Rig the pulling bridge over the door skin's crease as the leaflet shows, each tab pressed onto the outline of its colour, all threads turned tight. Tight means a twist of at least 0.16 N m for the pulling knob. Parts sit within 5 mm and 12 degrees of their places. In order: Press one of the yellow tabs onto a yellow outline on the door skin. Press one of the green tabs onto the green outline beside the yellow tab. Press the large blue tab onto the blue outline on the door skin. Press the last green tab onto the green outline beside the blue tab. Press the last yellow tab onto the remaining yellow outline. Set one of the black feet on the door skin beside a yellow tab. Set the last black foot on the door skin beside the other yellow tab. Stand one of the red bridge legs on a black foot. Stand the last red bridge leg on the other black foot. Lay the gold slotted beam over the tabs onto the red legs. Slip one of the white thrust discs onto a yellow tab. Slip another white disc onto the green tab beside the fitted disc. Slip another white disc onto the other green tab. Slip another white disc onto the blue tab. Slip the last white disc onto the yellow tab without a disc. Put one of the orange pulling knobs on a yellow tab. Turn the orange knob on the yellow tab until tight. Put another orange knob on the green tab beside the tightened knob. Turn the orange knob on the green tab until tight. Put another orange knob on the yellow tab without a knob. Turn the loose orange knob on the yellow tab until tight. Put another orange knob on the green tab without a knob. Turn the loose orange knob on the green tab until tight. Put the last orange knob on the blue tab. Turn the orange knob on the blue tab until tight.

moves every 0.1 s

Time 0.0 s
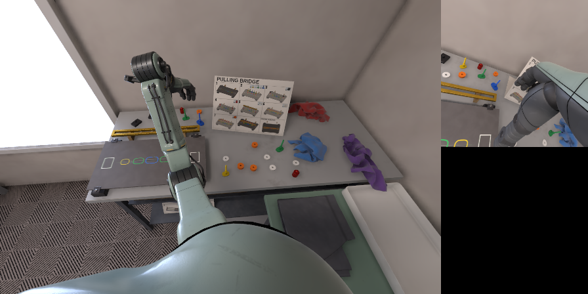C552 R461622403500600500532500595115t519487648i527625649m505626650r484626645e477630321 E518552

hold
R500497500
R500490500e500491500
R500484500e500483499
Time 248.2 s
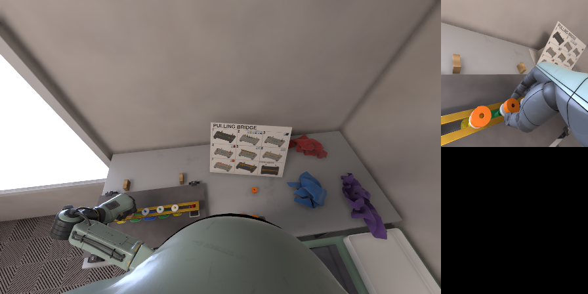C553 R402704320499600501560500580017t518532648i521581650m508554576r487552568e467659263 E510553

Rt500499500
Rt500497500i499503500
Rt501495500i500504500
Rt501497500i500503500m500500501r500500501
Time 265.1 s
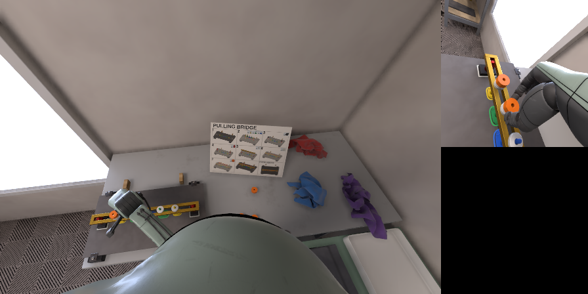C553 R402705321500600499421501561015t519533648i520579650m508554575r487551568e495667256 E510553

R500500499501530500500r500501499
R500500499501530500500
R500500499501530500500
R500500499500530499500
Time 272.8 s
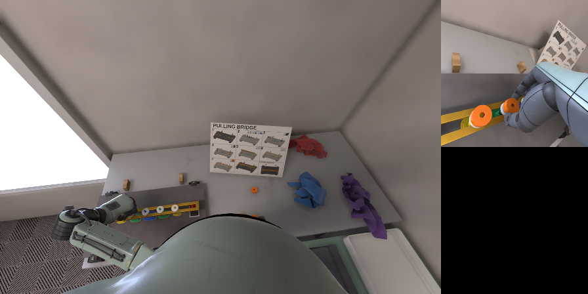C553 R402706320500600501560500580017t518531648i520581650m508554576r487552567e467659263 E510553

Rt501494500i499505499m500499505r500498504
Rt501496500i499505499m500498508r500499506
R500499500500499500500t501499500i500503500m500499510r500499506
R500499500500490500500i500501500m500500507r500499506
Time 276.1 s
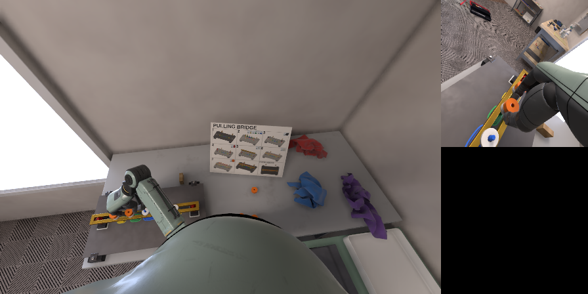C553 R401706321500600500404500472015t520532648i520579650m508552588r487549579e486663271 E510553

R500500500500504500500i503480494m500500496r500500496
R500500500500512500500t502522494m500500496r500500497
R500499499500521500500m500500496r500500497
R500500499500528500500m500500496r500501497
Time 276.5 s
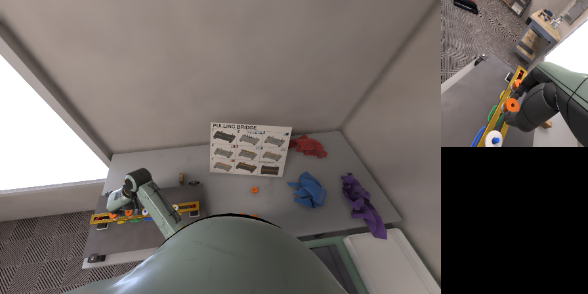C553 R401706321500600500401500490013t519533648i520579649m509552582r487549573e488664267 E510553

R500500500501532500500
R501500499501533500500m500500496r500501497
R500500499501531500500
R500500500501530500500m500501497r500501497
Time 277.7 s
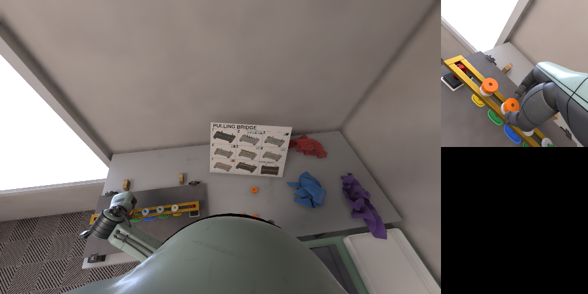C553 R402706320499600500472500596014t518534648i520579650m509554576r487551568e491666255 E510553

R500500499500524499500
R500500499500525499500
R500500500500525499500t507522494
R501500500500525499500
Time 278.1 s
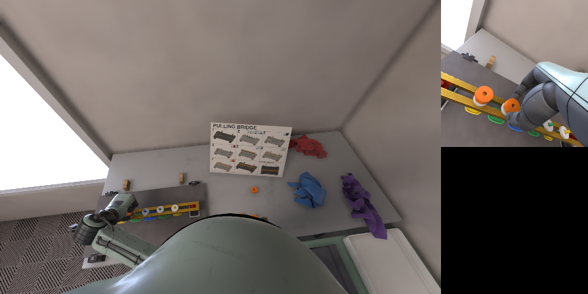C553 R402706320499600500509500600014t515534648i521579650m509554576r487551568e482664258 E510553

R501500499500525499500
R501500499500519499500t511522494
hold
hold
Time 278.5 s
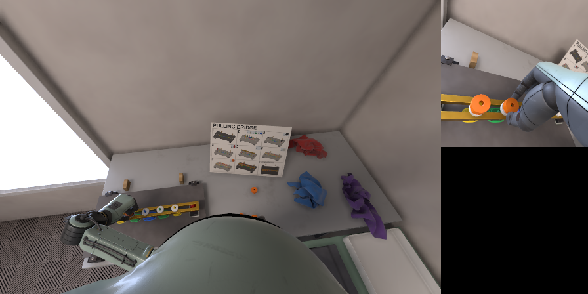C553 R402706320500600501535499594013t515534648i521579650m509554576r487551568e475662260 E510553

hold
R498500500500502500500
R499500500500509500500
R500500500499515500500t512522493
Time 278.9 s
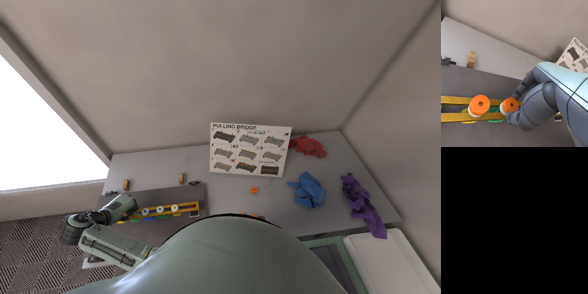C553 R402706320500600501541499591013t515534648i521579650m509554576r487551568e473662260 E510553

R500500500499511500500
R499500500500504500500
hold
hold
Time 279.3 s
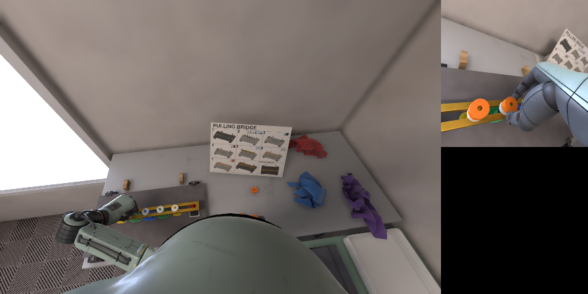C553 R403706320500600501549499587012t516535648i521579650m509554576r487551568e471661261 E510553

Rt506511498i501490498
Rt499500500i500500501
Rt500499500i500501500
hold
Rt501499500i500500499
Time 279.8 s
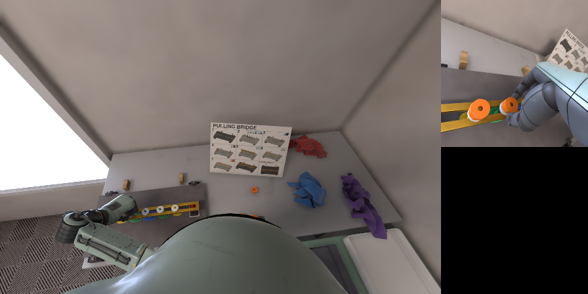C553 R402706320500600500549499587016t515533648i520581650m509554576r487551568e471661261 E510553

Ri500501500
Rt502495500i500504500m500500501r500500501
Rt503493500i499506500m500499506r500498505
Rt504494500m500498509r500499506
Rt503497500i499501500m499498509r500499506
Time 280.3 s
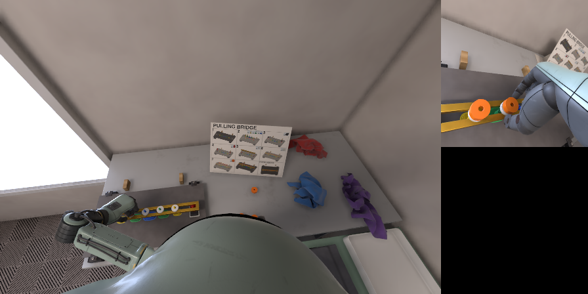C553 R402706320500600500549500587024t517527648i520587650m509553581r487550572e471660261 E510553

Rt502500500m499500507r500499506
R500499500m500500503r500499506
Rm500500503r500499504
Rm500500502
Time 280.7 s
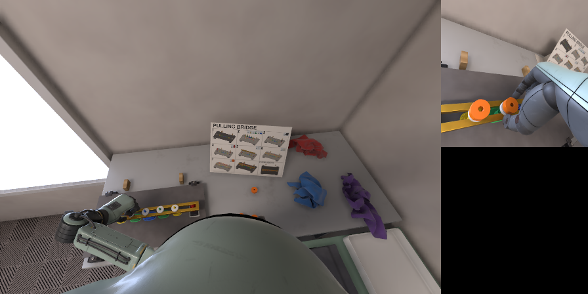C553 R402706320500600500549500587023t519526648i519586650m508552587r487549579e471660261 E510553

R500496500500498500500m500501502
R501489500500494500500r500500501
R501481500500489500500
R500473500500485500500
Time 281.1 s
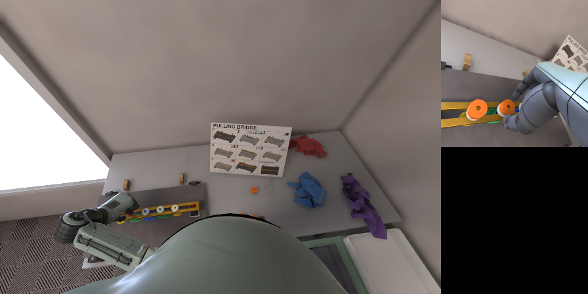C553 R402701320500600500541500591024t519526648i519586650m508552589r487549580e473661260 E510553

R500473500500488500500
R500480500500494500500
R500489500
R500496500
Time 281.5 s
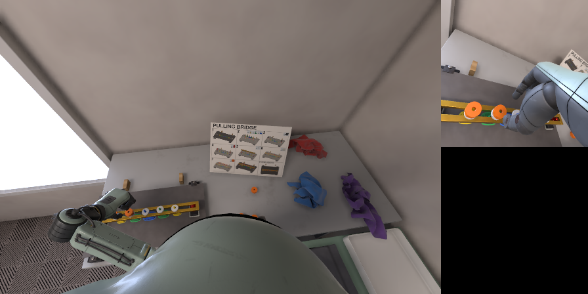C553 R402692320500600500530500596024t519526648i519586650m508552589r487549580e474662260 E510553

hold
hold
B499500503
B496500513
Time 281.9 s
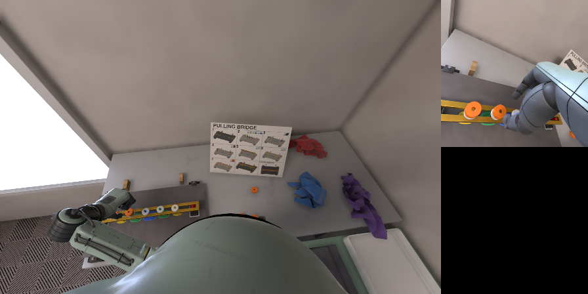C553 R402692320500600500530500595024t519526648i519586650m508552589r487549580e473662260 E510553

B491500527
R499500498 B487499540
R498499497 B484499549
B482499553
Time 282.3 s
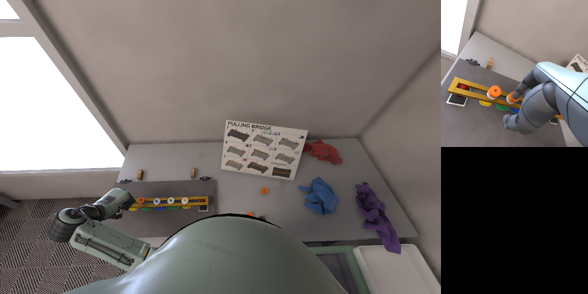C553 R402692320500600500530500595024t519527648i519586650m508553589r487549580e474662260 E510553

R500500499 B482499554
B483499552
B485499545
R501500501 B488499535
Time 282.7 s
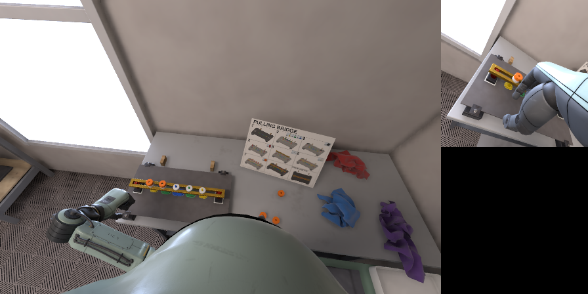C553 R402692320500600501530499595024t519527648i519586650m508553589r487549580e473661260 E510553

B493500522
B497500508
R502500503 B494500494
B485500479
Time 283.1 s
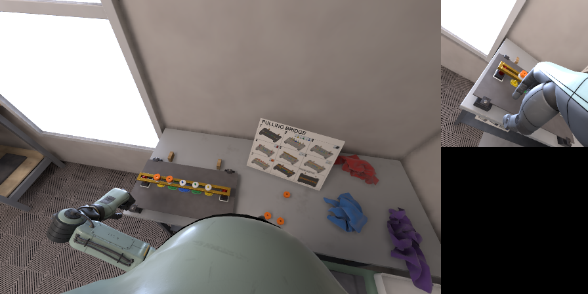C553 R402692320500600500530499595024t519527648i519586650m508553589r487549580e473661260 E510553

B476501465
R500499496 B469501454
B465502449
R500499499500501500500 B463502446
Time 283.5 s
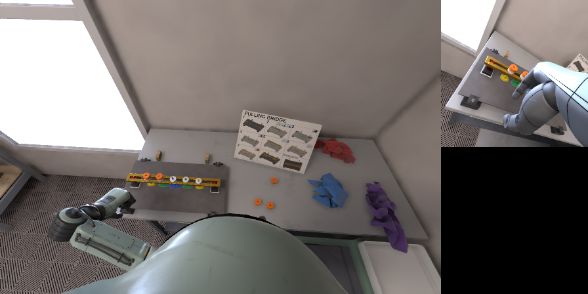C552 R402692320500600500530499595024t519527648i519586650m508553589r487549580e473662261 E510553

R500500502 B465502450
B470501458
B478501469
R500500500 B488500482
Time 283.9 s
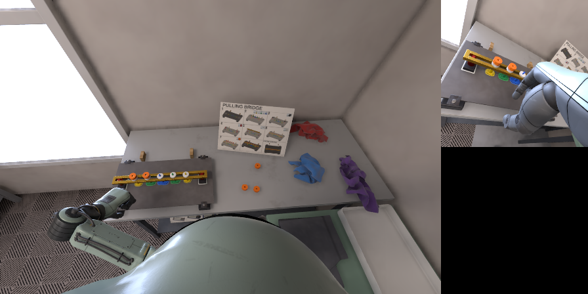C552 R403691321500600500531500595024t519527648i519586650m508553589r487549580e473662261 E510553

R500501500
hold
hold
hold
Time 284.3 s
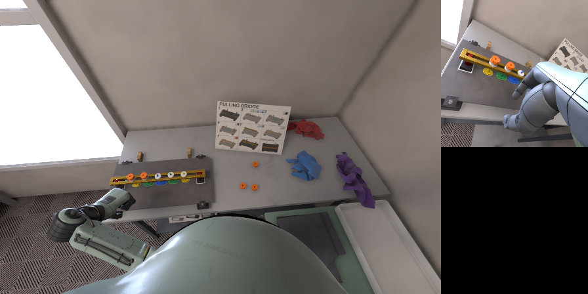C553 R402692319500600500531500595024t519527648i519586650m508553589r487549580e473661259 E510553

hold
R500499499
hold
hold
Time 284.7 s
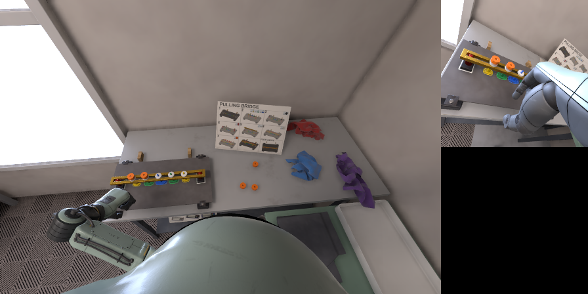C553 R402692320500600500531500595024t519527648i519586650m508553589r487549580e473661261 E510553

hold
hold
R508500504t500496501i500504500
R517501510
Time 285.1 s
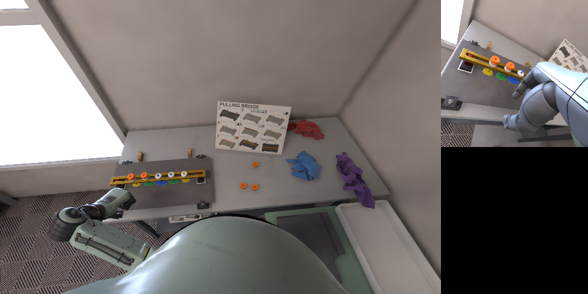C553 R404692321500600500531500595025t519526648i519587650m508553589r487549580e474662261 E510553

R529502517i500503500
R539502523
R546503527501500500500
R549504529
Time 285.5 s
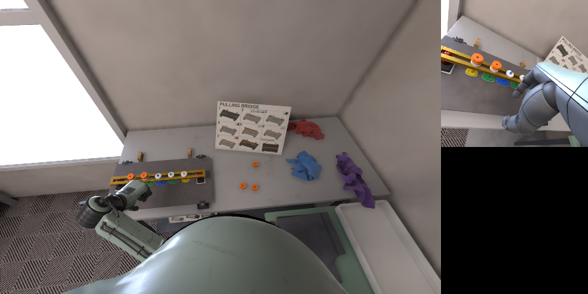C553 R417692328500600500531500595029t519523649i520590650m508553589r487549580e485665260 E510553

R550505529
R551506529
R552506529
R552506529
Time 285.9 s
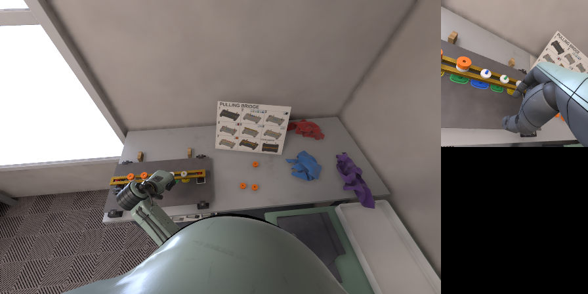C553 R443695343500600500530500595029t519523649i520590650m508553589r487549580e496667257 E510553

R552507528
R551507528502500499500
R551508528
R552509528
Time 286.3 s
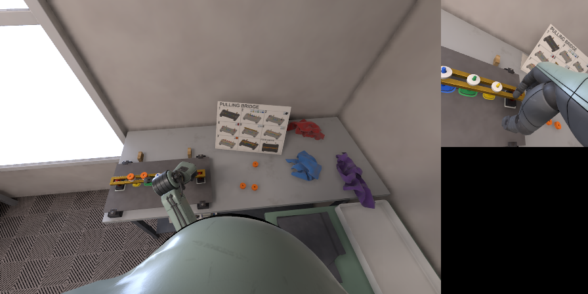C553 R466698356500600501530499595029t519523649i520590650m508553589r487549580e502667254 E510553

R552509527
R552509527
R552510527
R552511527
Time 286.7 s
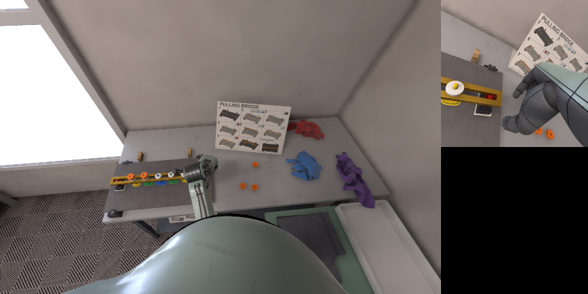C553 R489703368500600501530499595029t519523649i520590650m508553589r487549580e504667256 E510553

R552511527
R552511526500500500500
R553512526
R553512526
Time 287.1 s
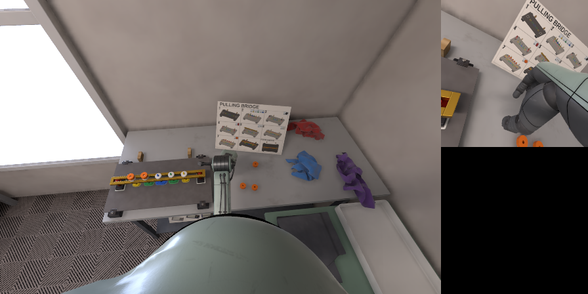C553 R510707378499600500530500595029t519523649i520590650m508553589r487549580e506666264 E510553

R553512525
R553512525
R552513525
R551513525
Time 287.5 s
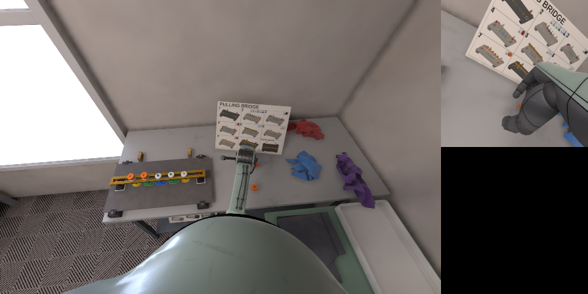C553 R534713389499600500530500595029t519523649i520590650m508553589r487549580e512663276 E510553

R547511523500500499500
R542509519
R530507514
R518504509
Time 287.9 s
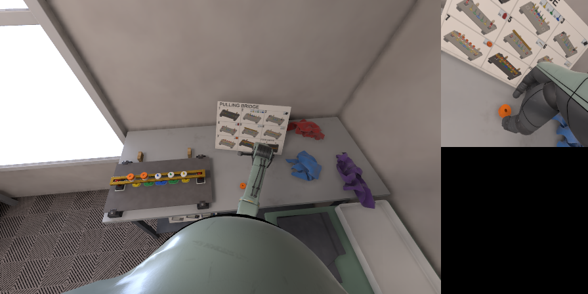C553 R553718397499600499530501596029t519523649i520590650m508553589r487549580e520659287 E510553

R508502504
hold
R499500500
hold
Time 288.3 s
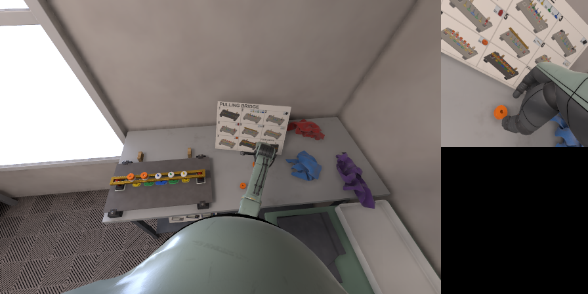C553 R557718399500600500530500595029t519523649i520590650m508553589r487549580e521658289 E510553

R500502500
R500509501
R500517501t500504500i500498500
R499523501t500507500i500495500
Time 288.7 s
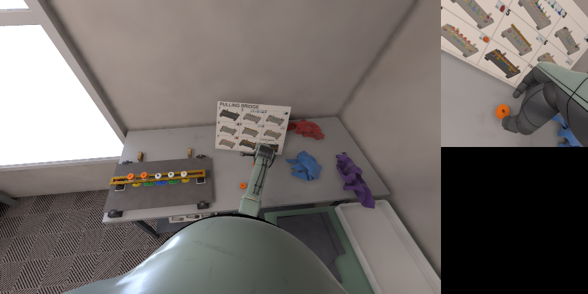C553 R557722399500600500530500595029t519523649i520589650m508553589r487549580e521658289 E510553

R499526500
R500522500t500506500i500495500
R500514500t500505500i500495500
R500506500t500505500i500495500
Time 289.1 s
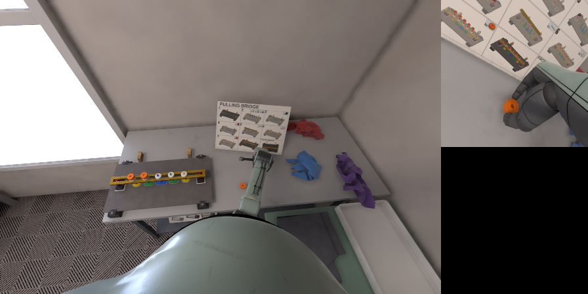C553 R557732399500600500530500596018t519531649i520584650m508553589r487549580e522657290 E510553

R500502500t500505500i501495500
Rt500501500i500499500
Rt501508497i501493498m500500498r500500498
Rt501515495i502486496m500499496r500500496
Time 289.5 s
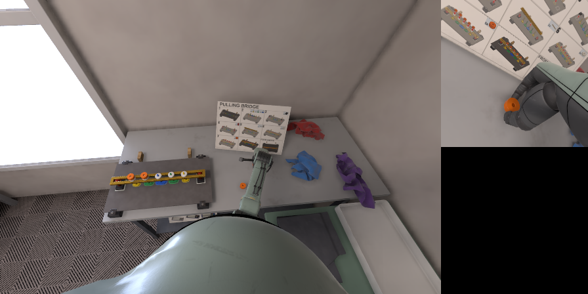C553 R557732399500600500530500595014t520534649i520581650m508553588r487549579e522657291 E510553

Rt502519494i503481495
Rm500500496r500500496
Rm500500496r500500497
R500498500m500500496r500500497
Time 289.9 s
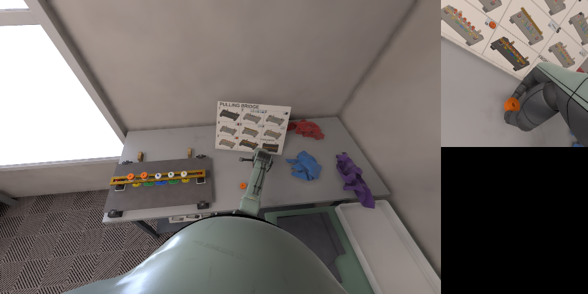C553 R557732399500600500530500595012t520535648i521580650m508552583r487549574e522657291 E510553

R500493500m500500496r500500497
R500487500
R499479499m500500496r500501497
R497470499500498500500
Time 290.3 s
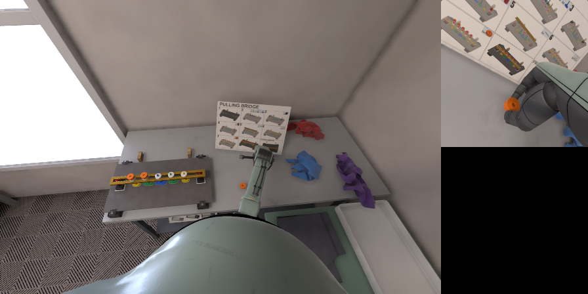C553 R556725399500600500529500596012t520535648i521580650m508552579r487549571e521658289 E510553

R486464496500491500500m500501497r500501497
R473463492500484500500
R462466489500477500500m500502498r500501498
R453470487499472500500
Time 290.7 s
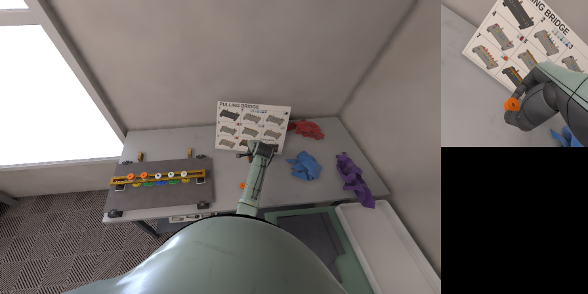C553 R546711396501600501507499600013t520535648i521580650m508554576r487550568e518660284 E510553

R449474486499470501500
R448478486500469501500
R449480486500469501500
R449481486499469501500
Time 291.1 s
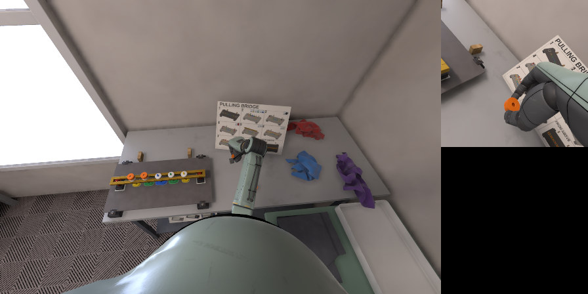C553 R523700390502600502462498592013t520535648i521580650m508554575r487551568e515661282 E510553

R449482486499469501500
R449483486499469502500
R449485486499469502500
R449486486499468501500
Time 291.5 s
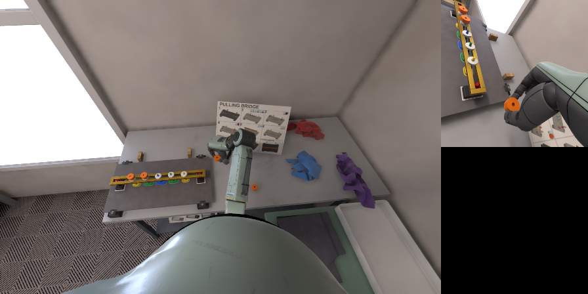C553 R501692384500600503424499565013t520535648i521580650m508554575r487551568e512660286 E510553

R449487485499469501500
R448488486499469502500
R448490486499469502500
R449492486500469502500
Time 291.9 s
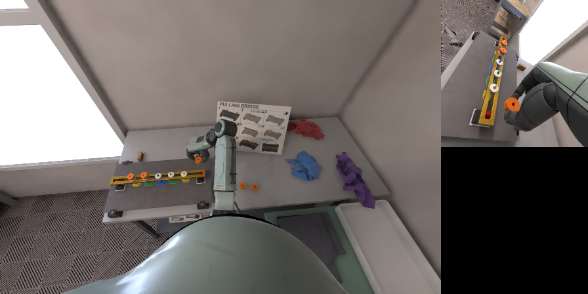C553 R475687377499600502401498517013t520535648i521580650m508554575r487551568e507657293 E510553

R452497487499471501500
R457502488499474501500
R467511491499480502500
R478520494499487501500
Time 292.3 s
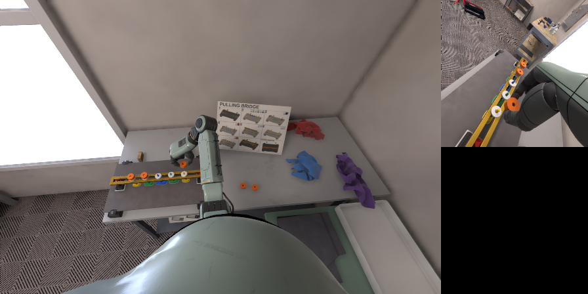C553 R458690372497600501402497482013t520535648i521580650m508554575r487551568e500654299 E510553

R489521497500493501500
R497517499
R500510499
hold
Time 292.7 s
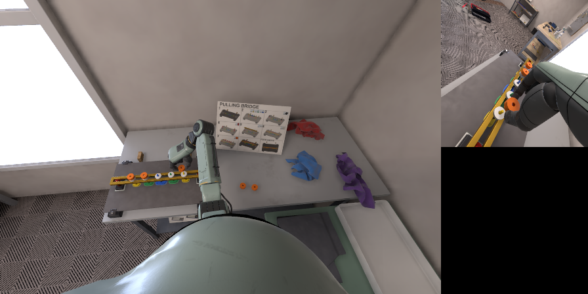C553 R456696371497600501403497478013t520535648i521580650m508554575r487551568e498654299 E510553

R500500500
hold
R500501500
R501507500500500501500
R502513500500500502500
